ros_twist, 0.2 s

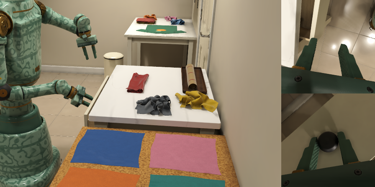R 479 -47 718, 77 32 -55, 0 86 50, 34. L 432 135 933, 22 0 -98, -98 0 -22, 40. Base. Camera 890 -1653 1461, -8 92 -38, 100 10 2

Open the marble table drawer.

right_twist: {linear: {x: -0.099, y: -0.004, z: 0.000}, angular: {x: 0.00, y: 0.00, z: 0.00}}
right_gripper: {position: 0.024}
left_twist: {linear: {x: 0.000, y: 0.000, z: 0.000}, angular: {x: 0.00, y: 0.00, z: 0.00}}
left_gripper: {position: 0.040}
cmd_vel: {linear: {x: 0.000, y: 0.000}, angular: {z: 0.00}}
